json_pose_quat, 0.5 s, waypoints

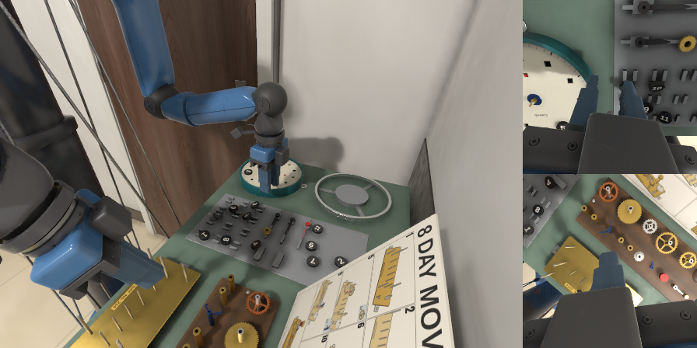R 345 -219 189, 34 31 -89, 67 -74 0, 0. L 398 163 72, 0 1 -100, -33 -94 0, 29. Base. Camera 544 -371 477, -25 79 -56, 96 29 -2
{"right": {"position": [0.345, -0.219, 0.189], "rotation": [0.084, -0.907, -0.349, -0.218], "gripper": 0.000}, "left": {"position": [0.398, 0.163, 0.072], "rotation": [0.003, -0.986, 0.167, 0.002], "gripper": 0.029}, "base": [0.000, 0.000, 0.000]}

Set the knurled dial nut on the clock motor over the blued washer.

{"right": {"position": [0.346, -0.219, 0.189]}, "left": {"position": [0.420, 0.069, 0.063], "rotation": [0.001, -0.969, -0.247, 0.002]}}
